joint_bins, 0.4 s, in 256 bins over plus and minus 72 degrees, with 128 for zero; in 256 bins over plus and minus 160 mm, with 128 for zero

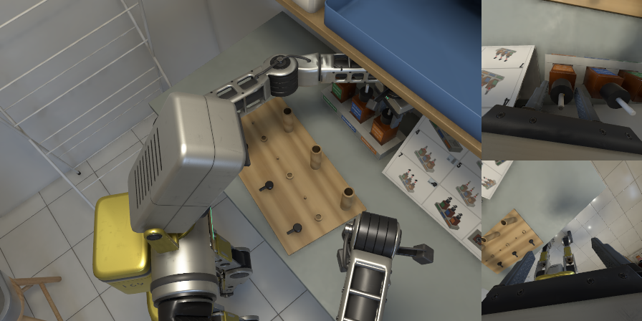R joints 128 38 -99 104 -58 97 -114, 379 -138 1209, 0 0 -100, 0 -100 0, 110. L joints 83 31 -81 43 82 -90 -152, 600 321 981, 0 0 -100, -29 96 0, 51. Torso joints 468. Base. Camera 242 -325 2049, -6 48 -88, 98 -12 -13

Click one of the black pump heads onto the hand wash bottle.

128 128 128 128 128 128 128 255 130 137 130 145 129 122 135 117 128 128 128 128
